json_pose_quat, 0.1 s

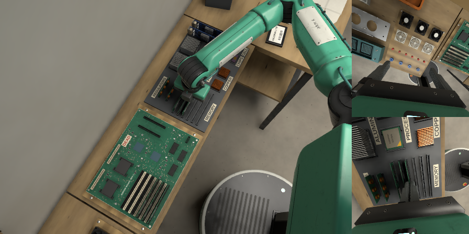R 465 -328 26, -1 -5 -100, -97 22 0, 2. L 511 333 224, 0 0 -100, 0 -100 0, 110. Base. Camera 399 97 981, 10 -33 -94, -96 -27 0
{"right": {"position": [0.465, -0.328, 0.026], "rotation": [0.019, 0.623, -0.782, 0.016], "gripper": 0.002}, "left": {"position": [0.511, 0.333, 0.224], "rotation": [0.000, -1.000, 0.000, 0.001], "gripper": 0.110}, "base": [0.000, 0.000, 0.000]}

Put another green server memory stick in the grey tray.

{"right": {"position": [0.464, -0.327, 0.023], "rotation": [0.019, 0.623, -0.782, 0.015], "gripper": 0.000}, "left": {"position": [0.510, 0.333, 0.224]}}
